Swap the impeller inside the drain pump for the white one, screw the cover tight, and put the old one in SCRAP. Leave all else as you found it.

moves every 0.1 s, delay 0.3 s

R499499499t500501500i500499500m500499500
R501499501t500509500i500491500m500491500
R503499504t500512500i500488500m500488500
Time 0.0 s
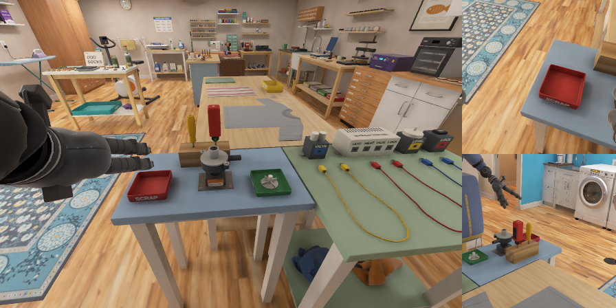C533 R435548316465562570591505540152t500408677i515590678m485590678e538431299

R503500504t500511499i500489499m500489499
Rt500508499i500490499m500490499
R499499499t500506500i500489500m500489500
Rt500506500i500488500m500488500
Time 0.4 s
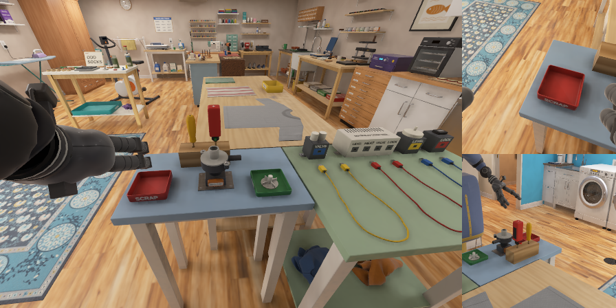C533 R436548317465562570591506540135t500420677i515578678m485578678e540432300

Rt500506500i500488500m500488500
Rt500507500i500488500m500488500
Rt500508500i500488500m500488500
R499499498t500509500i500488500m500488500
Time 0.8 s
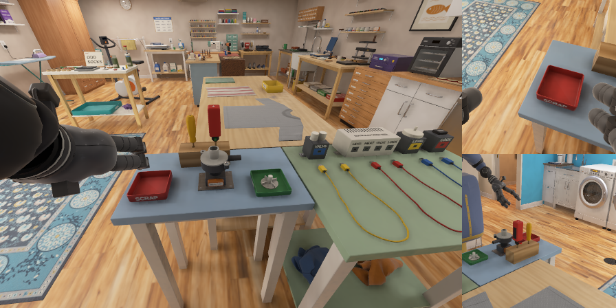C533 R436548317465562570591506540113t500428677i515564678m485564678e540432300

R498498498t500509500i500488500m500488500
Rt500509500i500495500m500495500
Rt500509500i500495500m500495500
Rt500510500
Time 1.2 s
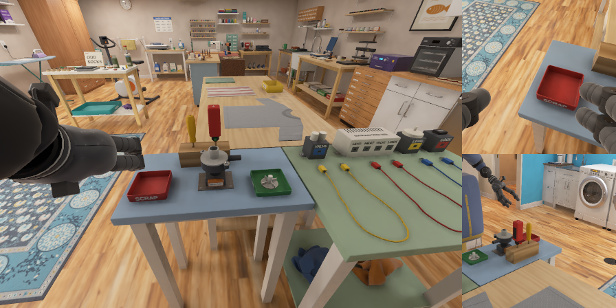C533 R436548317465562570591506540089t500438677i515550678m485550678e540432300

Rt500510500
R499496499t500505500i500494500m500494500e500497501
R499488499t500501500i500499500m500499500e500489501
R499480498t500505500i500497500m500497500e501481501
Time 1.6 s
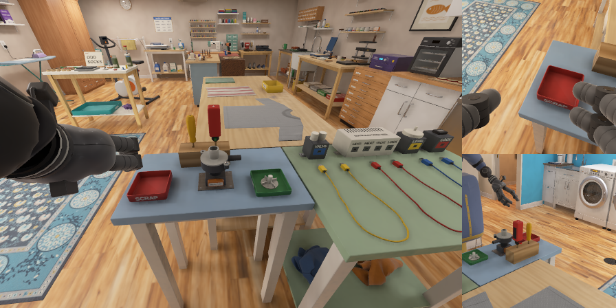C533 R436548317465562570591506540072t500450677i515545678m485545678e540432300

R499475498t500502500i500502500m500502500e503479501
R499473499e505479501
R499476499e503480502
R499480499e499480502
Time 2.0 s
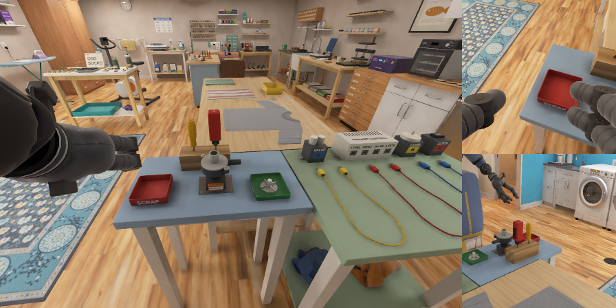C533 R436547317465562570591506540065t500454677i515543678m485543678e541431299

R499487499e495482503
hold
hold
hold
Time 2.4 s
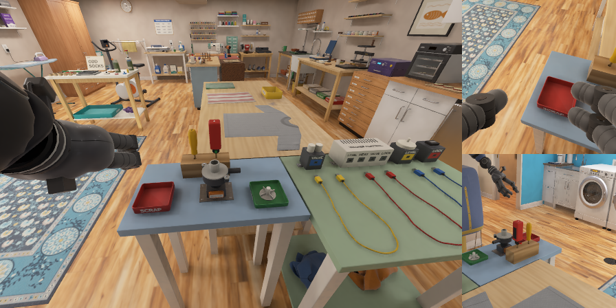C533 R436548317465562570591506540067t500454677i515544678m485544678e540432300

hold
hold
B500498500
B500490500
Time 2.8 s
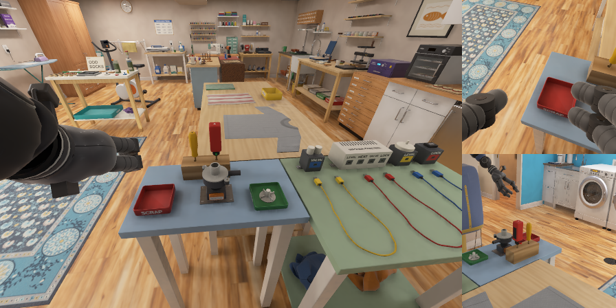C533 R436548317465562570591506540067t500454677i515544678m485544678e540432300

B500477500
B500464499
B500454499
B500449499
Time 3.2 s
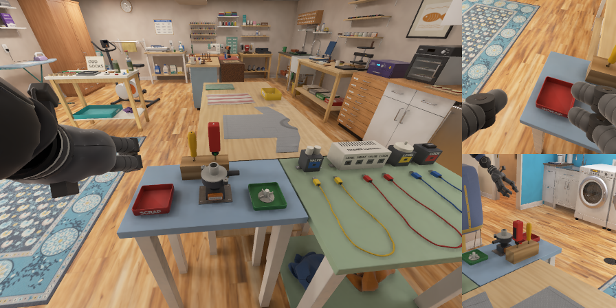C533 R437549317466562570592505540067t500454677i515544678m485544678e542432300

B500448499
B500452499
B500459499
B500471500
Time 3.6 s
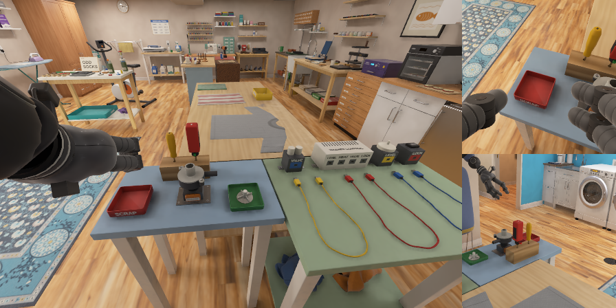C533 R436548317465562570591506540067t500454677i515544678m485544678e540432300

B500485500
hold
hold
hold
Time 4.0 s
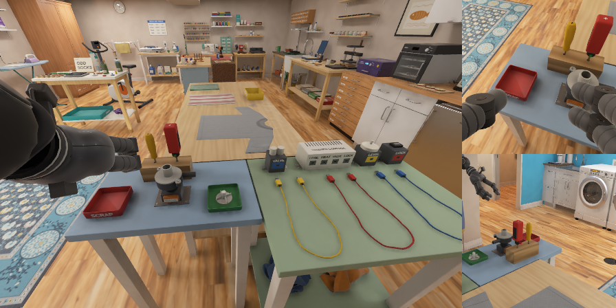C533 R435548317465562570591506540067t500454677i515544678m485544678e538432300

hold
hold
hold
hold
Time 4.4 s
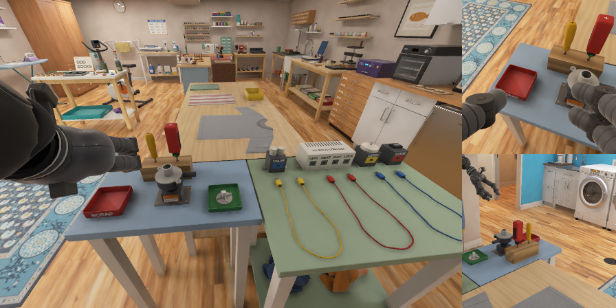C533 R436548317465562570591505540067t500454677i515544678m485544678e540432300

R502499510499496497500
R506499522498491495500
R510499532496487494500
R511498536496485493500
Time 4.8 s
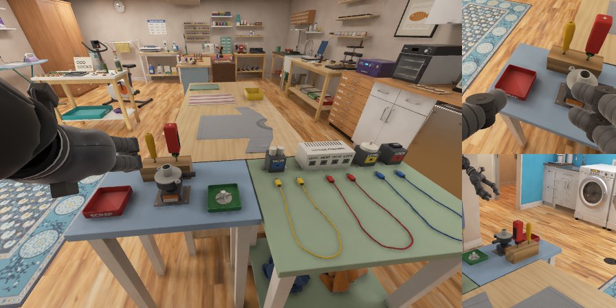C533 R437548319465563569591504542067t500454677i515544678m485544678e543433303

R512498538496485492500e562534541
R511498537496484492500
R509497536497484493500
R510498538497484493500
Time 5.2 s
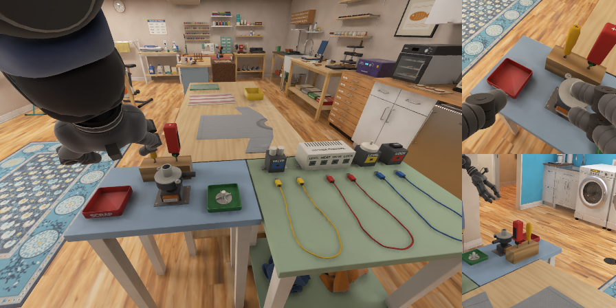C533 R441548334459571557580498560068t500454677i515544678m485544678e567445321

R511499538497484494500e546535522
R511499538497483494500e542533518
R511498538497483495500e536531515
R510498538497483496500e530528512
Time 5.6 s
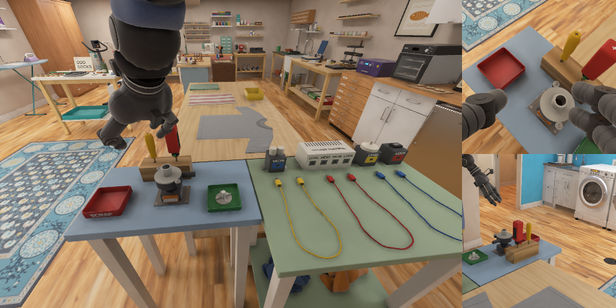C533 R446548350455578543563494577068t500454677i515544678m485544678e587460332

R510499538497483496500
R510498538498482496500
R511499538498483497500
R511499538498483498500
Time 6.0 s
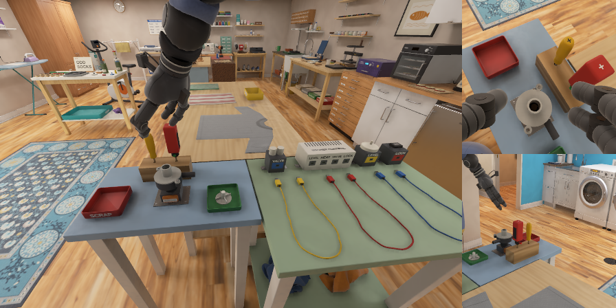C533 R451548366452583527541494591068t500454677i515544678m485544678e600472337

R510499538498482499500
R510499537498483499500e500508506
R508499529499487499500e496498500
R504498519500491499500e491478488
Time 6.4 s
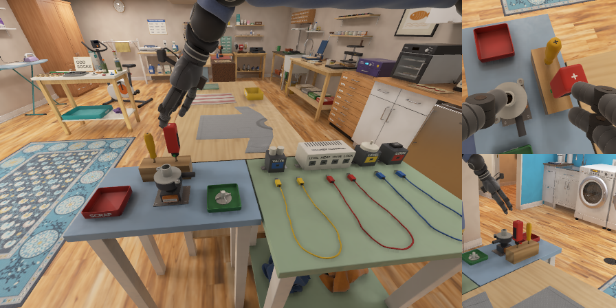C533 R456548383450586511515497599068t500454677i515544678m485544678e603479341

R503498514500493499500e486461476
R504497514500494500500e482456472
R505498515499494500500e480465477
R505498515499494500500e480474484
